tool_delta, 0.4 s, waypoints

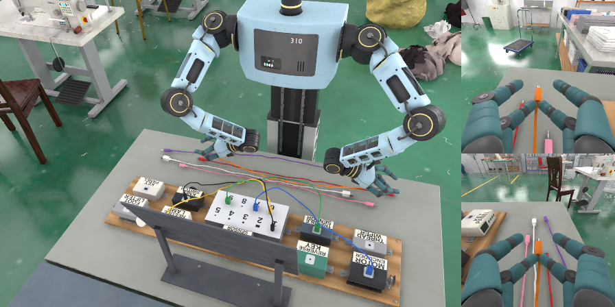R -182 994 1036, -85 42 30, 33 0 94, 43, tips 18 -30 131, 19 29 131, -19 8 129, -19 -9 129. L 476 994 804, 88 42 -21, -23 -1 -97, 44, tips 19 30 131, 19 -30 131, -19 -10 130, -19 8 129. Base. Camera 1085, -5 70 71, 100 7 0

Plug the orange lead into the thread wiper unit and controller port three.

R510572496499501500499i500500500m500485492r500515492 L514431503493501504499i500500500m499512494r500488495 B500500500
